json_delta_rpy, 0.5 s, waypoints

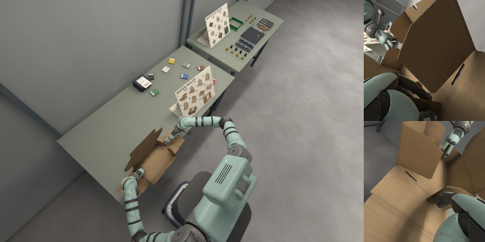R 474 -222 796, 6 -3 -100, 24 97 -2, 81, tips 13 -31 88, 17 109 90, 4 111 91. L 486 116 797, 30 -3 -95, 1 100 -3, 0, tips 14 -33 104, 20 -43 101, 3 -44 98. Base. Camera 203 233 2045, 22 -44 -87, -78 -61 11

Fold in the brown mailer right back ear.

{"right": {"position": {"x": 21.3, "y": 76.7, "z": -9.5}, "rotation": {"roll": -1.0, "pitch": -16.8, "yaw": 3.1}, "thumb": {"thumb_x": 0.1, "thumb_y": -0.6, "thumb_z": 0.0}, "index": {"index_x": 0.9, "index_y": 0.7, "index_z": -0.2}, "middle": {"middle_x": -0.1, "middle_y": 0.3, "middle_z": 0.1}}, "left": {"position": {"x": 0.3, "y": 1.4, "z": -6.8}, "rotation": {"roll": -0.1, "pitch": 0.3, "yaw": 0.1}, "thumb": {"thumb_x": 4.7, "thumb_y": -26.1, "thumb_z": -13.6}, "index": {"index_x": -3.7, "index_y": 11.1, "index_z": -6.4}, "middle": {"middle_x": 1.3, "middle_y": 11.2, "middle_z": -6.6}}}
